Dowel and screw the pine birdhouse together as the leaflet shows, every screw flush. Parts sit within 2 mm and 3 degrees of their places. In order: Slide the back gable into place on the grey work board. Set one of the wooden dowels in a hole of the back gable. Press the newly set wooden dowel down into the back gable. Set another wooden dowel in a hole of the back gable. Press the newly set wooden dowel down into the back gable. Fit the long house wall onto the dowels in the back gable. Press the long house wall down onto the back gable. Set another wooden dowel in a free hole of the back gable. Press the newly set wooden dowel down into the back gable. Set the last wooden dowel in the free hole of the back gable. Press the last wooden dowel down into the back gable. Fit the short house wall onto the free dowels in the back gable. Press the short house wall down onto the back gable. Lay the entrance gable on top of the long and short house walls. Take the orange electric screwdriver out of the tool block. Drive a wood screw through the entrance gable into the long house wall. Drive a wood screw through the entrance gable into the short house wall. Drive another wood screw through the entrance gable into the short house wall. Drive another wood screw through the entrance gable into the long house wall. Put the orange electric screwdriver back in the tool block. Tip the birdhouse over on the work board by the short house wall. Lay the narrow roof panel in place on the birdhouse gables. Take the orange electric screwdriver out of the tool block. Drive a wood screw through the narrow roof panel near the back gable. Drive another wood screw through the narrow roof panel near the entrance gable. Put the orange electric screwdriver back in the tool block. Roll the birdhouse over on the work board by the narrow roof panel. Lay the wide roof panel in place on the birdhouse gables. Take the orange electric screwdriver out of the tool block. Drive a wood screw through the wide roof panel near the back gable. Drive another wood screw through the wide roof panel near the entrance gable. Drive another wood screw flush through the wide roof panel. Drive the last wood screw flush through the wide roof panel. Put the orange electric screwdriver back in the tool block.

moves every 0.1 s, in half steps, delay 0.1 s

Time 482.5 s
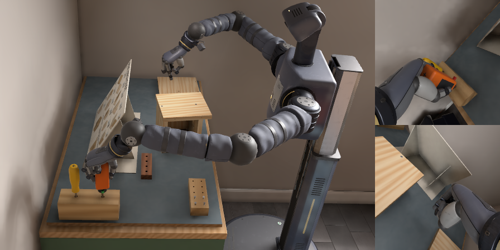C534 R504723673500600500407500462000t521544580i517547624m506544574r490540566l478538560e575682746 L454731514497600497598502481033t533481623i522429626m505436625r490457556l478458551e558690507

Lt500503500i500497500m500497500
Lt500503500i500496500m500496500
Lt491510501i500488500m500484500r500502503l500501504
Lt487514501i501484500m500479500r500503504l500501503
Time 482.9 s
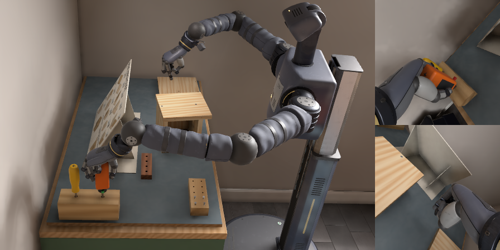C534 R504723673500600500407500462000t521544580i517547624m506544574r490540566l478538560e575682746 L454730514497600497598502481041t533485623i522425626m506432625r490457556l478458551e558690507

Lt486510501i501489500r500502506l501502506
Lt490504500i502495499m501491500r500501503l500500503
Lr500500502l500500503
Lt497499500i501500500r500500502l500500502
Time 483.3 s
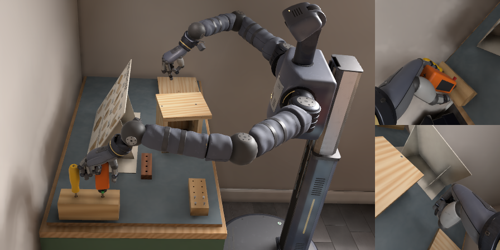C534 R504723673500600500407500462000t521544580i517547624m506544574r490540566l478538560e575682746 L454730514497600497598502481068t518496625i523412625m506412625r490460562l478460556e558690507

L500500500
Lr500500502
Lt499500500r500500502l500500501
Lr500500502
Lr500500502
L500496500l501501501
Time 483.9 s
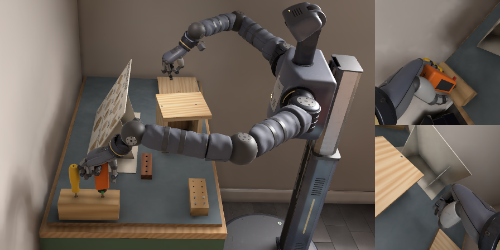C534 R504723673500600500407500462000t521544580i517547624m506544574r490540566l478538560e575682746 L454730514497600497598502481068t515495625i524412626m506412625r490460565l478460559e558690507

L500484500
L500466500
L502450501
L502438501
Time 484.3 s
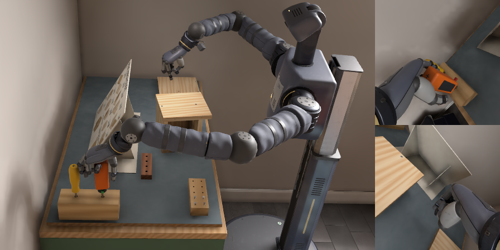C534 R504723673500600500407500462000t521544580i517547624m506544574r490540566l478538560e575682746 L454727514497600497598502481068t515495625i524412626m506412625r490460566l479461560e557688507

L500436500
L500438500
L500448500
L500462500
